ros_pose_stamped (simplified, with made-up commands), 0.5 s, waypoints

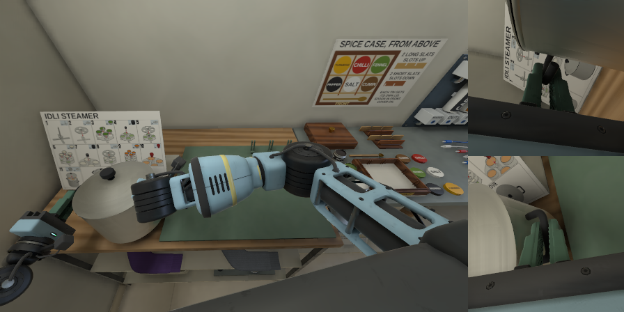R 489 134 139, 63 20 -75, -21 -89 -41, 10. L 519 389 143, 98 -19 -1, -1 2 -100, 11. Base. Head -12 45. Camera 167 -16 571, 69 -15 -71, -21 -98 0
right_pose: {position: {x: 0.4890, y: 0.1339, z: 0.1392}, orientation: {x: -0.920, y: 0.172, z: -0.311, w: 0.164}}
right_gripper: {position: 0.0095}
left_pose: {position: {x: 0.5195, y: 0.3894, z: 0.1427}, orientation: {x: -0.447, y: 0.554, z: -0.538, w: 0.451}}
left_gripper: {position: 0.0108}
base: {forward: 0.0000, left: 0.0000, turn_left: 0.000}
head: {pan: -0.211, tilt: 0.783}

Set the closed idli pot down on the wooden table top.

right_pose: {position: {x: 0.4877, y: 0.1516, z: 0.1195}, orientation: {x: -0.919, y: 0.167, z: -0.313, w: 0.172}}
right_gripper: {position: 0.0000}
left_pose: {position: {x: 0.5201, y: 0.4028, z: 0.1241}, orientation: {x: -0.447, y: 0.548, z: -0.545, w: 0.450}}
left_gripper: {position: 0.0000}
base: {forward: 0.0001, left: -0.0001, turn_left: 0.000}
